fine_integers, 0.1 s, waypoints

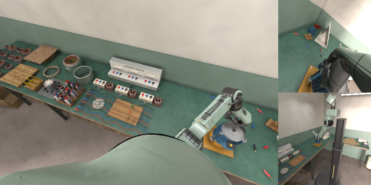R 584 -431 181, -2 -4 -100, -17 -99 4, 6, tips 22 39 128, 24 74 131, 7 52 89, -13 49 82. Base. Head 19 54. Camera 98 23 923, 55 19 -81, 33 -94 0
58400,-43110,18070,30913,-2615,-237,573,2189,3855,12831,2413,7448,13087,746,5228,8894,-1323,4911,8244,0,0,0,3359,9497

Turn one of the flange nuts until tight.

58517,-43202,17874,30936,-1962,-77,654,2124,3837,12830,2411,7427,13086,740,5238,8917,-1323,4897,8096,-27,0,3,3333,9502
